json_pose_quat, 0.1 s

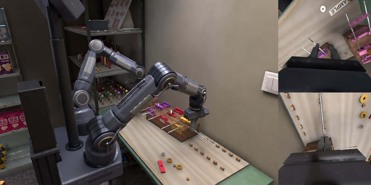R 570 -225 930, 0 0 -100, -100 10 0, 4. L 470 185 950, 0 0 -100, 64 77 0, 37. Base. Camera -138 -882 1522, 45 81 -37, 87 -50 -2
{"right": {"position": [0.570, -0.225, 0.930], "rotation": [0.001, -0.671, 0.741, 0.002], "gripper": 0.004}, "left": {"position": [0.470, 0.185, 0.950], "rotation": [0.003, 0.342, 0.940, -0.001], "gripper": 0.037}, "base": [0.000, 0.000, 0.000]}

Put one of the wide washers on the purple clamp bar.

{"right": {"position": [0.554, -0.180, 0.940], "rotation": [0.005, -0.803, 0.596, 0.001], "gripper": 0.000}, "left": {"position": [0.414, 0.221, 0.939], "rotation": [0.003, 0.165, 0.986, -0.001]}}
